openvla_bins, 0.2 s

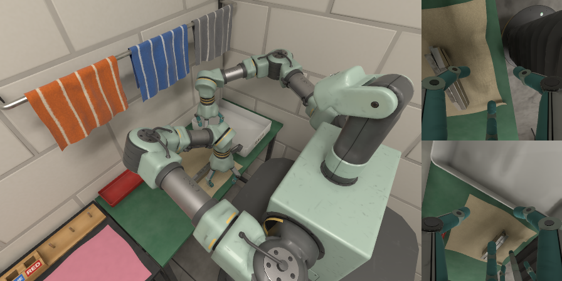R -9 -54 1020, 3 70 72, 78 43 -45, 84, tips 0 -50 147, 43 25 147, -43 25 146. L 44 149 909, 3 70 72, 92 25 -28, 83, tips 0 50 146, 43 -25 147, -43 -25 147. Base. Camera 1625, -3 -70 -72

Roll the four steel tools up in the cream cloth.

124 126 130 128 128 128 152 128 128 128 128 128 128 128 128 128 131 133 130 129 144 143 151 128 128 128 128 128 128 128 128 128 128 128 128
